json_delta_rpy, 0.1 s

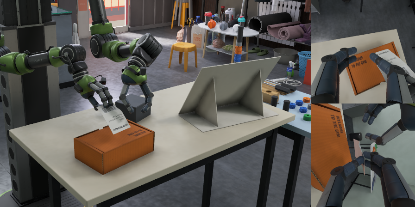R 555 -8 990, 93 11 -34, 34 3 94, 0, tips 0 -5 144, 12 7 146, -12 6 146. L 633 69 986, 50 -22 -84, -30 -95 7, 30, tips 0 24 145, 12 -23 147, -12 -23 147. Base. Camera 1690 -741 1555, -71 60 -38, 63 77 3

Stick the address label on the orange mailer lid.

{"left": {"position": {"x": 1.1, "y": -2.2, "z": -0.8}, "rotation": {"roll": 1.4, "pitch": 6.1, "yaw": 3.9}}}
